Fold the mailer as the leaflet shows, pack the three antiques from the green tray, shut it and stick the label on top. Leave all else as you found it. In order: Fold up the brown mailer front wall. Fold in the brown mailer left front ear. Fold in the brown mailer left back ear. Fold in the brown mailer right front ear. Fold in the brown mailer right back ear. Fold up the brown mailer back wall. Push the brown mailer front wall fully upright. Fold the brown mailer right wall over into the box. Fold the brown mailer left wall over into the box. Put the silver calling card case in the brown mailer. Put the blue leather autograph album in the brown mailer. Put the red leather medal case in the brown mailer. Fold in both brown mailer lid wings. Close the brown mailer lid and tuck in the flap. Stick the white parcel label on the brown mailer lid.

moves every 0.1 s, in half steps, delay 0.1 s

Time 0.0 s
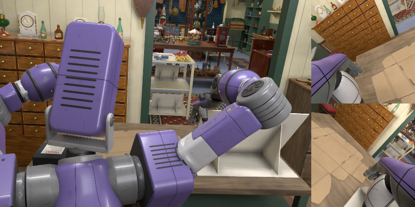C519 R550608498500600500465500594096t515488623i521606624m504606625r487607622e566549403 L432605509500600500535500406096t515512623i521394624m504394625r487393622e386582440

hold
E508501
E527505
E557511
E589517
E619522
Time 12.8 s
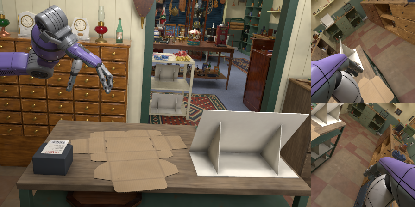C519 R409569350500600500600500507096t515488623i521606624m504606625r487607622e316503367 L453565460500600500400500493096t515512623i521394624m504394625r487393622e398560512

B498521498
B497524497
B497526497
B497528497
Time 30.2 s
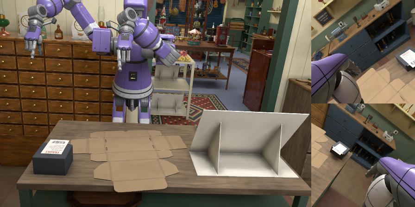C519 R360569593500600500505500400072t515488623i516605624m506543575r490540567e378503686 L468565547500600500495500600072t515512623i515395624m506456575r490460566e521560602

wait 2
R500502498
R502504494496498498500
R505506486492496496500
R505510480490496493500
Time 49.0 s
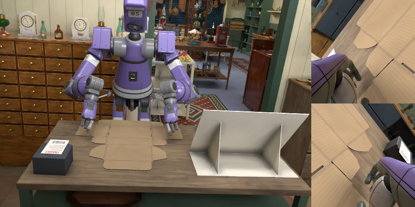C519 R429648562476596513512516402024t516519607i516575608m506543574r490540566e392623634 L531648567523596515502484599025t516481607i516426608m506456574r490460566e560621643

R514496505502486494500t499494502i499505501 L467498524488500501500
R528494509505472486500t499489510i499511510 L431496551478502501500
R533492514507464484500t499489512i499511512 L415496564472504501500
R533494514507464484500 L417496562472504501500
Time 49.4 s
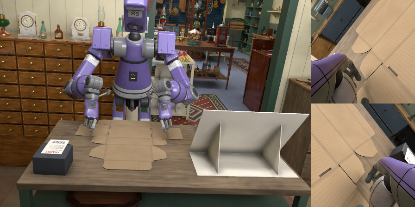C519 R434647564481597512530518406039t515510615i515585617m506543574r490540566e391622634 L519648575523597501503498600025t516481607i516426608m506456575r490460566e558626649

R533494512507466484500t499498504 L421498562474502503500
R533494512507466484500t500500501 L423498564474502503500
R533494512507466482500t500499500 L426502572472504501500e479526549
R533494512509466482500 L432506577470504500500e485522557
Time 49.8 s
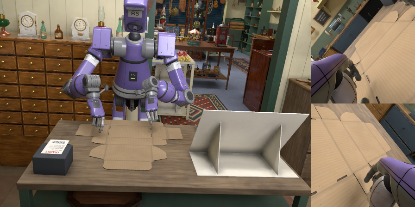C519 R441646566489599513555517418042t515508619i515587620m506543574r490540566e391622634 L502647588521596481505518598025t516481607i516426608m506456575r490460566e553633659

R535492512509464482500t500499500 L440512583470502502500e488522570
R534492510507466484500 L447514587470502502500e490518576
R533494512507466484500 L449514590470504502500e492514578
R533494512507464484500 L452518584468504502500e492508574
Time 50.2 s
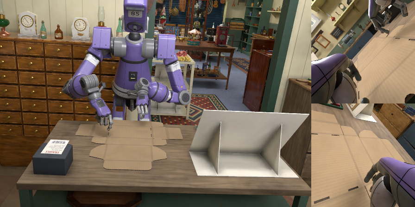C519 R449645569497598517576513436043t515507619i515587620m506543574r490540566e393621631 L490649606519589459507540591025t516481607i516426608m506456575r490460566e551637675

R533494512507464482500 L465540556468502502500e501500556
R534494510507466482500 L480558529468502500500e510494535
R536496510509466484500 L493544512480502501500
R536504510509468486500 L500518504
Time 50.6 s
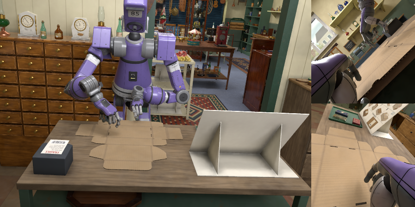C519 R456643572504597522591506459043t515507619i515587620m506543574r490540566e397620628 L485657614517579441507559581025t516481607i516426608m506456575r490460566e552637683

R528532507507472486500 L500504500500500500500
R520558507505480490500
R510564505502490494500
R504548500500496498500
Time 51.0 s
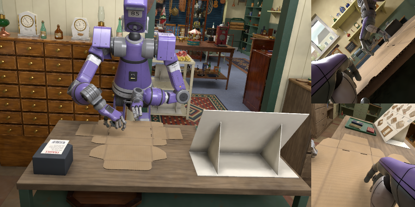C519 R461653573507596527596500473043t515507619i515587620m506543574r490540566e401622627 L485658614517579441507559581025t516481607i516426608m506456575r490460566e552637683

R500526500
hold
Ri499501500
hold
Rt498501500
hold
Ri498501500 L500500496
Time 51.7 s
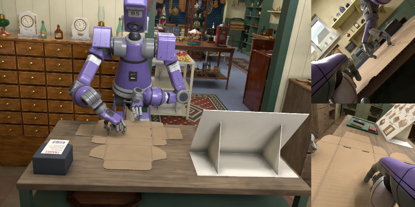C519 R461654573507596526597500474044t516506619i516586620m506543574r490540566e402622627 L485658614517579441507559581025t516481607i516426608m506456575r490460566e552636683

Rt497502501
Ri498501501
hold
R500518502
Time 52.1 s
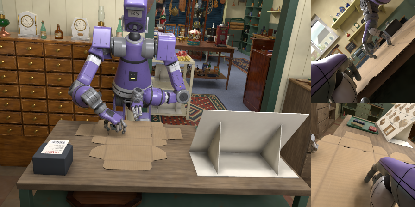C519 R461654573507596526597500474043t516507620i515586620m506543574r490540566e402622627 L485658614517579441507559581025t516481607i516426608m506456575r490460566e552637683

hold
L501500488498500500500
Rt497502499 L502500470496500500500
Rt496502499 L502498460494500502500
Ri499502500 L502490460494500502500
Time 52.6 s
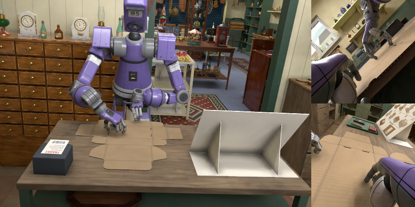C519 R461654573507596526597500474043t516506619i515586620m506543574r490540566e402622627 L485657609517577439507561579025t516481607i516426608m506456575r490460566e551637681

L502476470492500502500
L503462482490500501500t501500500
L501456486e501498484
L501454478502500498500t501498499
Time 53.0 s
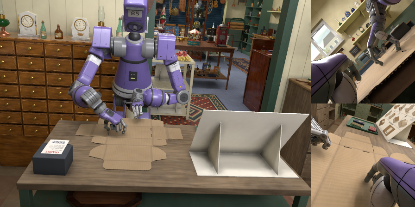C519 R461654573507596526597500474043t516507619i514587620m506543574r490540566e401622628 L486651604516574435507565575027t517483608i516426608m506456575r490460566e552637678

Rt495502500 L500456466514500499500
L500464460526498499500
Ri501500501 L500470454534500498500t501497498
L500478452538502500500t501497498
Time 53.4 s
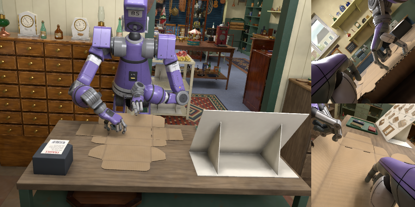C519 R461654573507596526596500473043t516507619i514588620m506543574r490540566e401622628 L486644597518583448507552585026t517482607i516426608m506456575r490460566e547638670

Rt494501500 L500488454538504504500t501497498e471498438
L498496456538504508500t500497498e477494439
Ri502499501 L500502456537504512500
Rt493501500 L500510454537504514500
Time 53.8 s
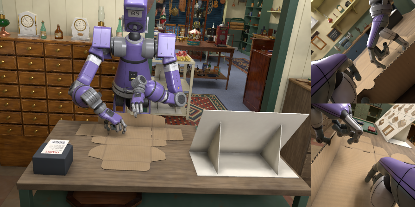C519 R461654573508596526596500473043t516507619i514588620m506543574r490540566e401622628 L486643589512595472508528596025t517481606i516426608m506456575r490460566e542637659

L502518452535504516500t500498499
L502522452535504518500
L502520460527502515500
Rt493500501 L501510478514502509500
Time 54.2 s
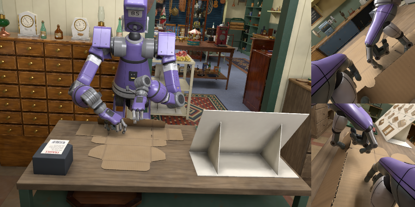C519 R461654573508596526596500473043t516507619i515587620m506543574r490540566e401622628 L486647582501600495509505599024t517480605i516426608m506456575r490460566e539635651

Ri501499501
Rt492500501
Rt492500500i501499501 Lt500499500
L500506492t500500501
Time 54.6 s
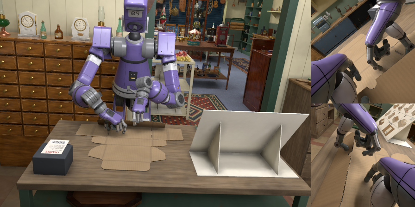C519 R461654573507596526596500473043t516507620i515587621m506543574r490540566e402622627 L486647581499600496509504599024t518480605i516426608m506456575r490460566e539635651

L505510482502504500500
L507512482502506500500t501501500
Ri500499500
L502508494
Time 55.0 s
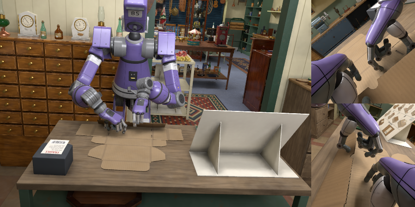C519 R461654573507596526596500473043t515507619i515587621m506543574r490540566e402622628 L487648579499600497512503599025t520481606i516426608m506456575r490460566e540634650

hold
hold
Rt493499500i500498500
L502498508492500496500
Rt494499500 L500484532479500487500
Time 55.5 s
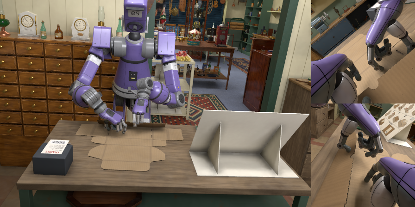C519 R462654573507596526596500473043t515507619i515587620m506543574r490540566e402622627 L487647580500600494512506599025t520481606i516426608m506456575r490460566e540634650

L497478554471498480500t499499500
L497478566471496480500
Rt494500500 L505488566477500483500e524506541
L519498565483504489500e546498548
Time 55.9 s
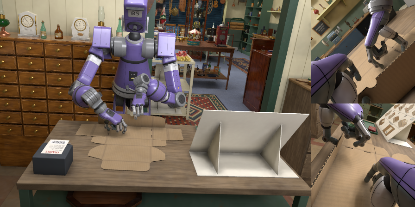C519 R462654573507596526596500474043t515507619i515587620m506543574r490540566e402622627 L487642591513596475513524596024t519480606i516426608m506456575r490460566e544636659

L541504552488514497500t498500500e583482556
L557506531496524508500e615458554
Rt495500500 L545506512500520508500
Ri500498501 L520504503
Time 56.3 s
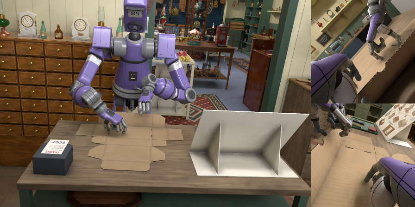C519 R462654573507596526596500474043t515506619i515586620m506543574r490540566e402622627 L497643599508594468524530592024t517480606i516426608m506456575r490460566e563630669

Rt495501500i500499501
L498502498
Rt495501500
Rt495501500
hold
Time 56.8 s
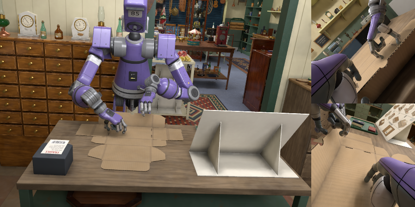C519 R462654573508596526596500474043t516507619i515587620m506543574r490540566e402622628 L497643599507594468524530592024t517480606i516426608m506456575r490460566e563630670

Rt495502500
L500502498
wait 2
Rt495502500 L502504496516506501500
L506506496530514502500
L512506497530518504500
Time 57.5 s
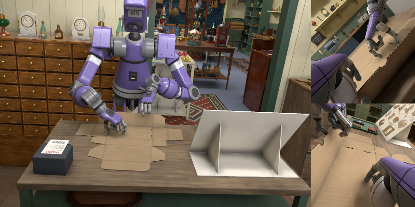C519 R461654573508596526596500474043t516507619i515587620m506543574r490540566e402622628 L497644599506597478529520594024t517480606i516426608m506456575r490460566e565628666

L518506497526520509500
L526504499519524517500
Rt495502500i499497500 L536504502511526525500
L542506502505526528500
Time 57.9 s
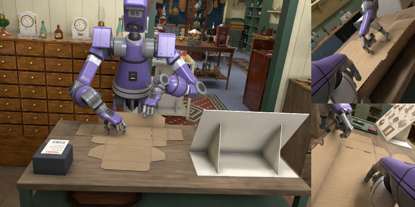C519 R461654573508596526596500474043t516507619i515587620m506543574r490540566e401622628 L502645600493599492543511590024t517480606i516426608m506456575r490460566e577618667

L544508498500528530500
L546510492495528528500
L549512486491526526500
L538506468491528518500
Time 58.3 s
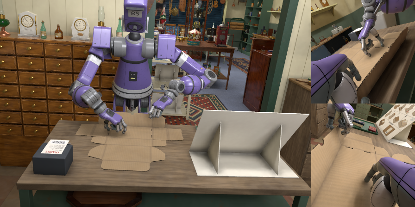C519 R461654573507596526597500474043t515507619i515587620m506543574r490540566e402622627 L511647599472596493557523579024t517480606i516426608m506456575r490460566e591600674

L521498451493530510500
L501492448496534504500
L486492455496536500500
Rt496502500i500496501 L478492465494538498500
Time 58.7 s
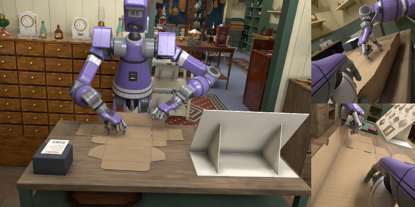C519 R461654573507596526597500474043t515507619i515587620m506543574r490540566e402622627 L512646590467594496573528562025t517481606i516426608m506456575r490460566e589600664

L471490471492538500500
L467492476490538499500
L463494484490536499500t499500500
L458494494492536498500
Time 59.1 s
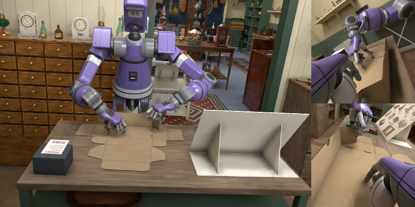C519 R461654573507596526597500474043t516507619i515587620m506543574r490540566e402622628 L506644585467594499587531537025t517481606i516426608m506456575r490460566e582606654

L456492504494536498500
L457494512496532496500
L461496518496524494500
L463500524498518496500t500499500
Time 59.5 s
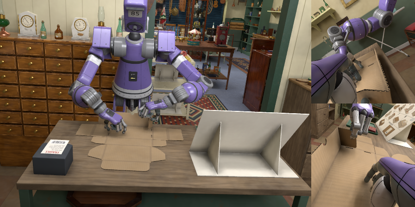C519 R461654573507596526597500474043t516507619i515587620m506543574r490540566e402622628 L497642588470595503595529514025t516481606i516426608m506456575r490460566e577609646

Rt496502499 L469502526500514496500
L481502515500508498500
Rt497502500 L498500502
L525496489496496496500e518482507
